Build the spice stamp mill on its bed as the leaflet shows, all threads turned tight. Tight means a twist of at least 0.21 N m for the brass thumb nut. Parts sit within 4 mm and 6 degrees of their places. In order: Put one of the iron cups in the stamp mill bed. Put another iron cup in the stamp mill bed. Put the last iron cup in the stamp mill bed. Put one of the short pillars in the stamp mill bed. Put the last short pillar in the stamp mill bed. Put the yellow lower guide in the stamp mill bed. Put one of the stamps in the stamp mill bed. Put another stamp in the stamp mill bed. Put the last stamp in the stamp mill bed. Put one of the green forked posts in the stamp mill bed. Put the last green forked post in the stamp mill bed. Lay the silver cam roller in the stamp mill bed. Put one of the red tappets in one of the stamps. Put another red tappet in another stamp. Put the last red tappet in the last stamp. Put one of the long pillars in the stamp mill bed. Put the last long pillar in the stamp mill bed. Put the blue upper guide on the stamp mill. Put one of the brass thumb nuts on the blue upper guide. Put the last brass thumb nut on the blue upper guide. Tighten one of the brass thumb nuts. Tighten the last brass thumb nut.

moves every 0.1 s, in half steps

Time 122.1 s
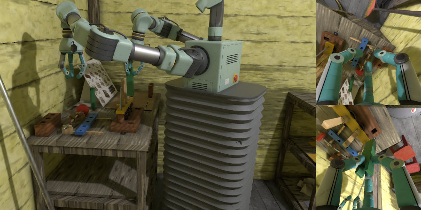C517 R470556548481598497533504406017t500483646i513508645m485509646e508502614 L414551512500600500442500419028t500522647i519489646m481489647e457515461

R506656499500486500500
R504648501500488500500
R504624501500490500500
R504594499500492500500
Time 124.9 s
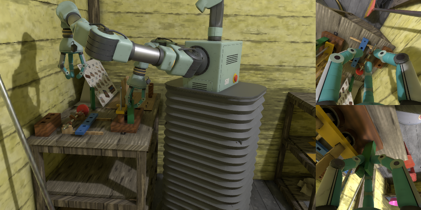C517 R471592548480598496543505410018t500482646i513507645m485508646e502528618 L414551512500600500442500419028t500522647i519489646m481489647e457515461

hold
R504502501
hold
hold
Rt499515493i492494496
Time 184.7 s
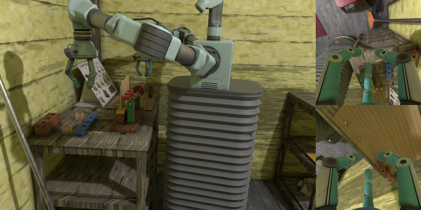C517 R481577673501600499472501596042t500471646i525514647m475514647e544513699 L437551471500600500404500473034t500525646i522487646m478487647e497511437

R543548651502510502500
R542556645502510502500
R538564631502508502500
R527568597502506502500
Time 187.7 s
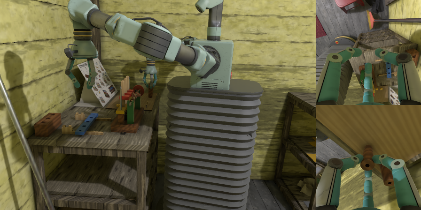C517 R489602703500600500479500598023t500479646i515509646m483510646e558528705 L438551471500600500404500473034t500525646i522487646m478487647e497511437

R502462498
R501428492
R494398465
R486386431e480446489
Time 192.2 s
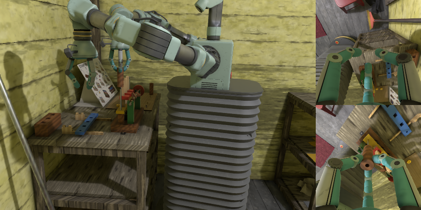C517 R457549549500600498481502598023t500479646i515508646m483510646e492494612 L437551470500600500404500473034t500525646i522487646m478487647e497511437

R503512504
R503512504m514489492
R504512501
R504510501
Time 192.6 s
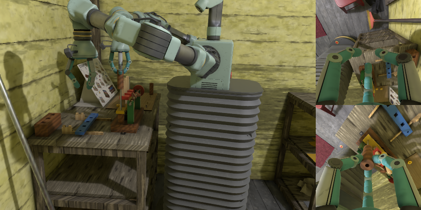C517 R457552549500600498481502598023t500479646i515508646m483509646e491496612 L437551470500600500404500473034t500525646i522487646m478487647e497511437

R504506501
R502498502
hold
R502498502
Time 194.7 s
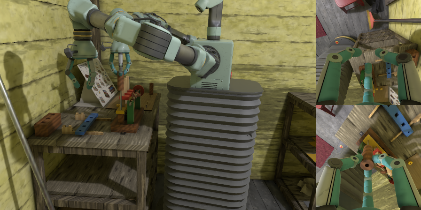C517 R457553549500600498481502598023t500479646i516508646m483509646e491496612 L437551470500600500404500473034t500525646i522487646m478487647e497511437

R505496503
hold
hold
R505498503
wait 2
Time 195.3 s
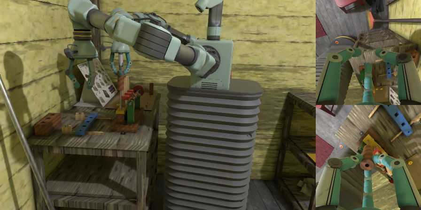C517 R457553549500600498481502598023t500479646i516508646m483509646e491496613 L437551470500600500404500473034t500525646i522487646m478487647e497511437

R504514501
R504534501
R502562502
R502582502t500515493i487488492m513490493
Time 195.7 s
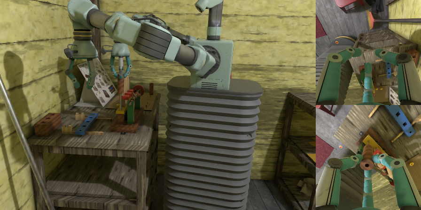C517 R457558549500600498481502598023t500479646i516508646m483509646e490499613 L437551470500600500404500473034t500525646i522487646m478487647e497511437

R502596502
R504596501
R504576501
R504550501
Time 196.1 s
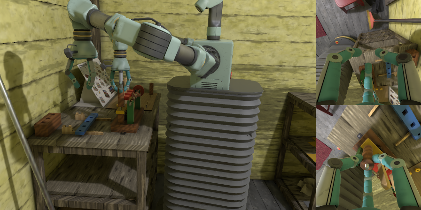C517 R457575549500600498481502598023t500479646i516508646m483509646e486509614 L437551470500600500404500473034t500525646i522487646m478487647e497511437

R504524501
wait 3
Rt500508497i493494496m506495497
R505496503t500501500i499500500m501500500
Rt500499500i501501500m499501500
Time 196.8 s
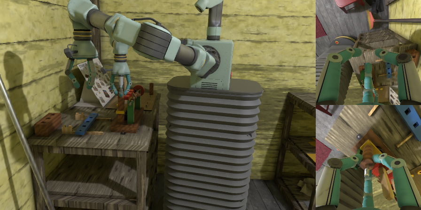C517 R457578549500600498481502598025t500477646i517509647m483510646e486511615 L437551470500600500404500473034t500525646i522487646m478487647e497511437

R504490501t500497500i502501500m498501500
R502462502t500497500i503501500m496501500
R503424504t500495500i507504500m495503500
R505384515i506504500m495503500
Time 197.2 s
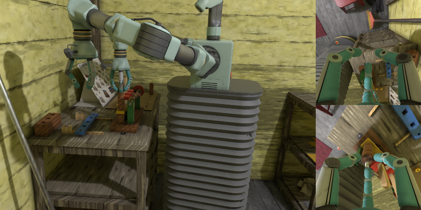C517 R457570550500600498481502598035t500473647i522511647m479512646e487508615 L437551470500600500404500473034t500525646i522487646m478487647e497511437

R510366535t500498500
R516376568t500499500i502502500m497502501
R522404602
R527448629500498500500i501501500e529474617
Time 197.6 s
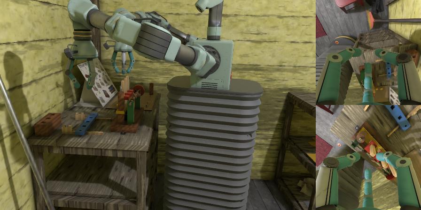C517 R460551562500600498481502598041t500471647i525514647m475514647e492494623 L438551470500600500404500473034t500525646i522487646m478487647e497511437

R530486647
R533516653
R533530653
R533534651
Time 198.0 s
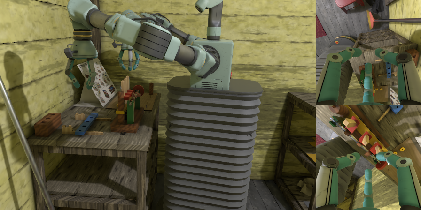C517 R464553588500600498480502598042t500471647i525514647m475514647e499495648 L437551471500600500404500473034t500525646i522487646m478487647e497511437

R533534651
R533534653
R533536653
R531536653502500500500
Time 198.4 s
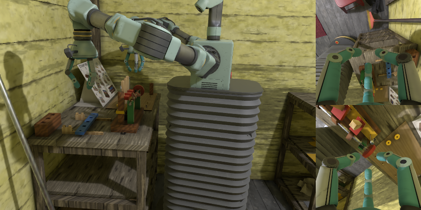C517 R470560615500600498480502598042t500471647i525514647m475514647e510499670 L438551471500600500404500473034t500525646i522487646m478487647e497511437

R533536651
R533534651
R533534651
R533534653
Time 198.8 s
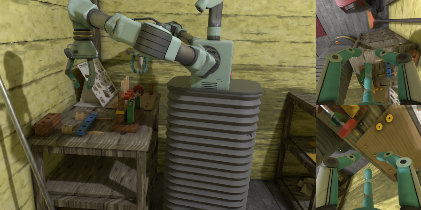C517 R475566641500600498480501598042t500471647i525514647m475514647e526505687 L437551471500600500404500473034t500525646i522487646m478487647e497511437

R531536653
R531536653
R531536651
R531534651
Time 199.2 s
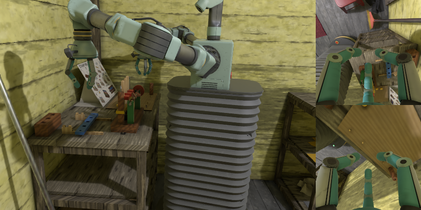C517 R480573668500600498480502598042t500471647i525514647m475514647e542511698 L438551471500600500404500473034t500525646i522487646m478487647e497511437

R533534651502498500500
R533534651
R533536651
R531536651
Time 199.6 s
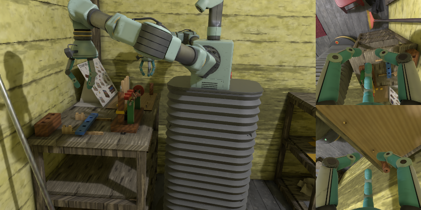C517 R485579694500600499479501598042t500471647i525514647m475514647e554517703 L438551471500600500404500473034t500525646i522487646m478487647e497511437

R531538649
R529544643
R527552629
R520560592
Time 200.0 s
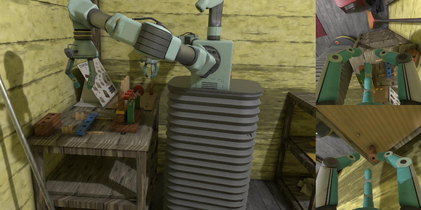C517 R490588719500600498480502598042t500471647i525514647m475514647e558522704 L438551471500600500404500473034t500525646i522487646m478487647e497511437

R513558552
R507540519
hold
R502502498502500502500
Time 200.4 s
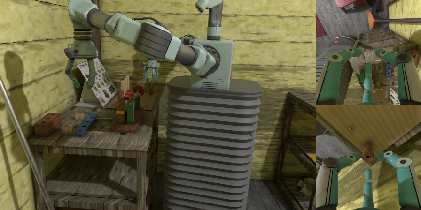C517 R491595723500600499479501598042t500471647i525514647m475514647e558525705 L437551471500600500404500473034t500525646i522487646m478487647e497511437

hold
hold
R500516498
R499534496502500500500
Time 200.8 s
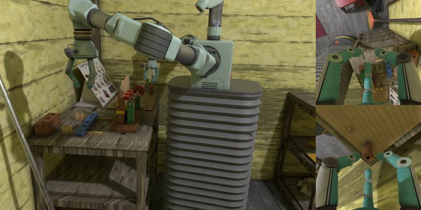C517 R490596723500600500479500598042t500471647i525514647m475514647e558525705 L438551471500600500404500473034t500525646i522487646m478487647e497511437

R499540496
R499530496t500504500i496498500m504498500
R500516498t500505500i495498500m505497500
R502508498t500505500i495498500m505497500
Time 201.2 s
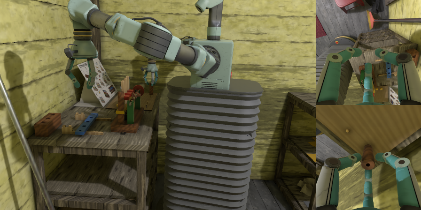C517 R490602723500600500479500598034t500475647i522513647m478512647e557528705 L438551471500600500404500473034t500525646i522487646m478487647e497511437

Rt500505500i495497500m505497500
Rt500505500i495497500m505497500
Rt500505500i495497500m505497500
Rt500501500i499499499m502499499
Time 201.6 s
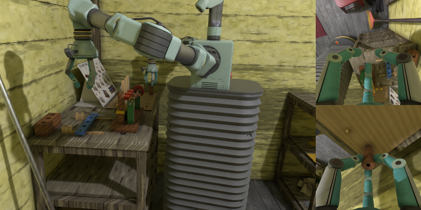C517 R490602722500600501479499598026t500479647i518511647m482510648e557528705 L438551471500600500404500473034t500525646i522487646m478487647e497511437

Rt500505497i493496496m508495495
Rt500510495i486492493m515492492
Rt500514493i482490490m519489490
hold
Rm517490491
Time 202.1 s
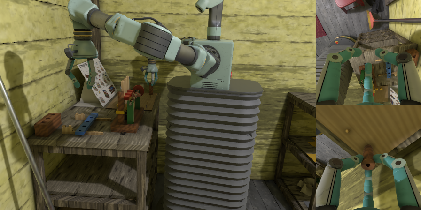C517 R490602722500600501479500598023t500480646i517510646m484509646e557528705 L438551471500600500404500473034t500525646i522487646m478487647e497511437

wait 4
R500496498
hold
hold
hold
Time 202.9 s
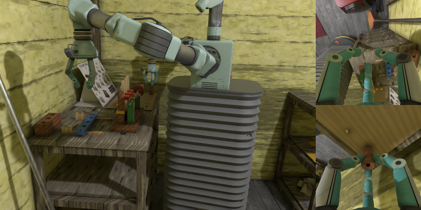C517 R490602722500600501479500598023t500480646i517510646m484509646e557528705 L438551471500600500404500473034t500525646i522487646m478487647e497511437

R501464496
R500432488500498500500e500470498
R490404455500492500500e501458496
R481402418500488500500e495454493
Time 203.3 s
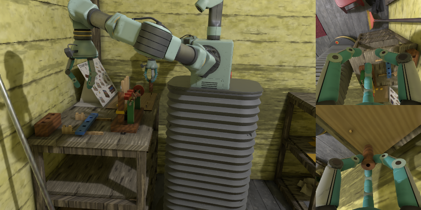C517 R489594720500600500478500598023t500480646i517510646m484509646e558524705 L438550471500600500404500473034t500525646i522487646m478487647e497511437

R473410383500484500500e480454489
R468420364500482500500
R466426352498482500500
R465432350498482498500
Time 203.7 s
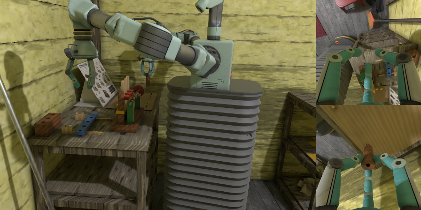C517 R484579698500600501468499595023t500480646i517510646m484509646e554516703 L438551471500600500404500473034t500525646i522487646m478487647e497511437

R465432350498482498500
R466432352500482500500
R466432352500482500500
R464430352498482500500
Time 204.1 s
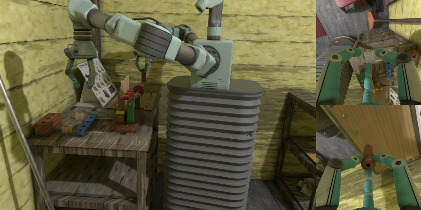C517 R477568672500600501458499591023t500480646i517510646m484509646e543508697 L437551471500600500404500473034t500525646i522487646m478487647e497511437

R464430352498482500500
R464432352498482500500i484489491m516489490
R465432350498480500500
R466432352498482500500
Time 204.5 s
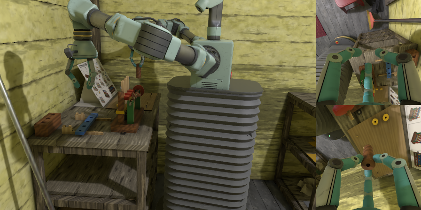C517 R471556646500600501448500585023t500480646i517509646m484509646e529499686 L437551471500600500404500473034t500525646i522487646m478487647e497511437

R466432352498482500500
R466434354498482500500
R467444362500482500500
R472462375500484500500
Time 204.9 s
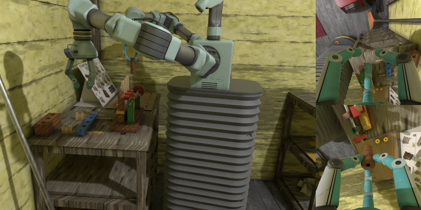C517 R464545620500600500439500579023t500480646i517509646m484509646e515491669 L437551470500600500404500473034t500525646i522487646m478487647e497511437

R480494410498488500500
R491520447498492500500
R497526480
hold
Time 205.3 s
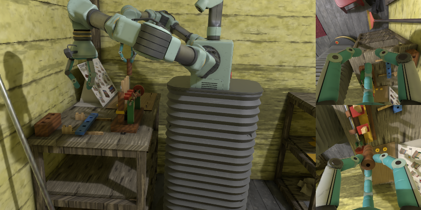C517 R461546607501600500434500575023t500480646i517509646m484509646e508491660 L437551470500600500404500473034t500525646i522487646m478487647e497511437

hold
hold
hold
hold
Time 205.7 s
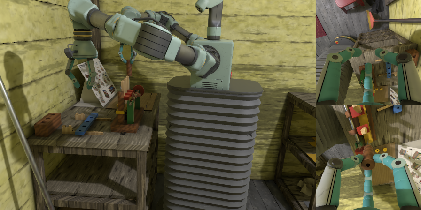C517 R461547607500600500434500575023t500480646i517509646m484509646e508491660 L438551470500600500404500473034t500525646i522487646m478487647e497511437

hold
R505498505
hold
hold
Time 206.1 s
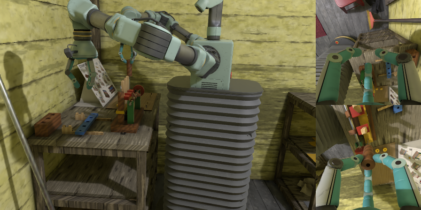C517 R461547608501600500434500575023t500480646i517509646m484509646e508491661 L437551470500600500404500473034t500525646i522487646m478487647e497511437

R502498502
Rt500514493i483490491m515489491
hold
hold
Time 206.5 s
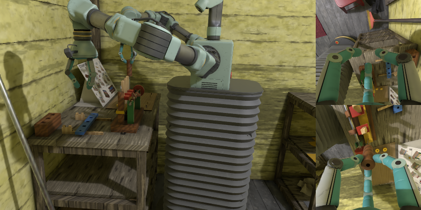C517 R461547608500600500434500575023t500480646i517509646m483508646e508491661 L437551470500600500404500473034t500525646i522487646m478487647e497511437

R503500504498500502500
R503502506496500503500
R503506506
R503508504
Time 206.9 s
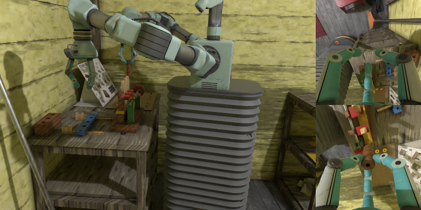C517 R461548608499600498434501575023t500480646i517509646m483508646e508492662 L437551471500600500404500473034t500525646i522487646m478487647e497511437

R502512502
R504512499
R504512501
R504512501
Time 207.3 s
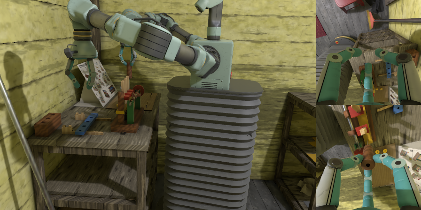C517 R461550608499600498434501575023t500480646i517509646m483508646e508493663 L437551470500600500404500473034t500525646i522487646m478487647e497511437

R502512502
R502512502
R502512502
hold
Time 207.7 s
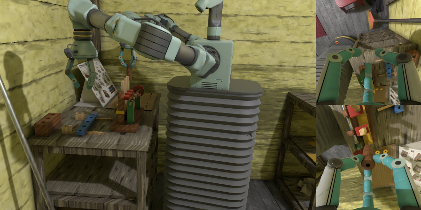C517 R461553608499600499434501575023t500480646i517509646m483508646e507495663 L437551470500600500404500473034t500525646i522487646m478487647e497511437

R504504501
hold
hold
hold
R502514502
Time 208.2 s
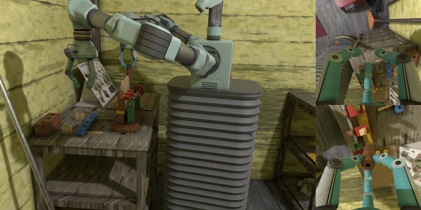C517 R461553608499600499434501575023t500480646i517509646m483508646e507495663 L437551470500600500404500473034t500525646i522487646m478487647e497511437

R502534502
R502564502
R502582502
R502596502i485489491m516490491
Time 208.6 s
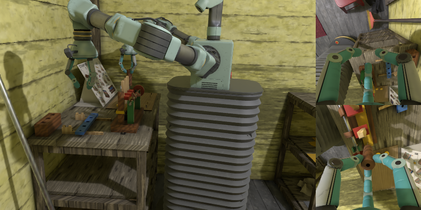C517 R461562608500600499434501575023t500480646i517509646m483508646e505501665 L437551470500600500404500473034t500525646i522487646m478487647e497511437

R504596501
R504576501
R502550502
R502522502
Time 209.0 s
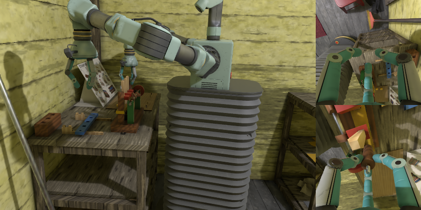C517 R461577608500600499434501575023t500480646i517509646m484509646e502510666 L437551471500600500404500473034t500525646i522487646m478487647e497511437

hold
hold
hold
Rt500507497i492495496m508495496 L495514531500502500500t500509500i508496500m492496500
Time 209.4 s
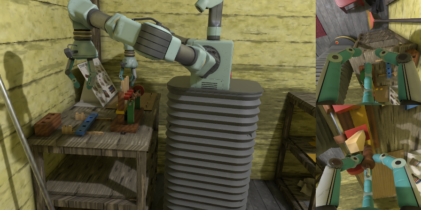C517 R461578608499600499434501575023t500480646i517509646m484509646e502510666 L437551471500600500404500473035t500525646i522487646m478487647e497511437

Rt500501500i499500500m501500500 L487532565500506500500t500514500i512493500m488493500
Rt500499500i501501500m499501500 L477552602500510500500
R503492504t500497500i502501500m498501500 L473564623500512500500
R506468509t500496500i503501500m497501500 L471570633500512500500
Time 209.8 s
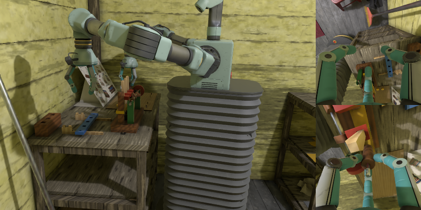C517 R461578608500600499434501575028t500477646i519510646m482510647e502510666 L433560487500600500402500479061t500539646i533481646m467481647e489513443

R512442522t500495500i505503500m494503500 L471572635500512500500
R528424556t500496500m495503500 L471572635500512502500
R547424593t500498500m496503500 L473572633500512502500
R559434626i501502500 L473570635502512502500
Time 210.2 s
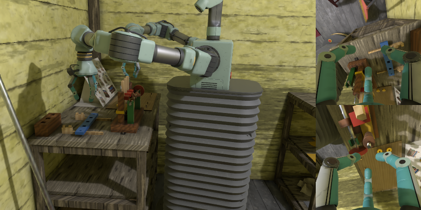C517 R466566619499600499434500575039t500472646i524513646m476513647e510504672 L427574511500600499401500486062t500539646i534481646m466480647e476517456

R566444641 L472570637502512502500
R566450645502500498500 L469572635500512502500
R566452643 L469574634500512500500
R565452639 L470576629500512500500
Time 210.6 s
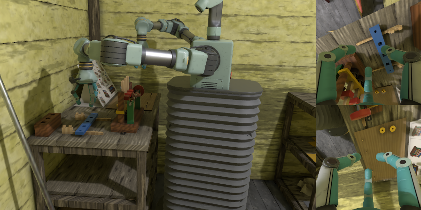C517 R477557644500600499434501575040t500472646i524514647m476514647e530500687 L422587535501600499400501493062t500539646i534481646m466480647e464523475

R562454633502500500500 L472580627502512500500
R554460612 L474590616500512502500
R542470586 L479596599500512502500
R525482548 L485592566500510502500
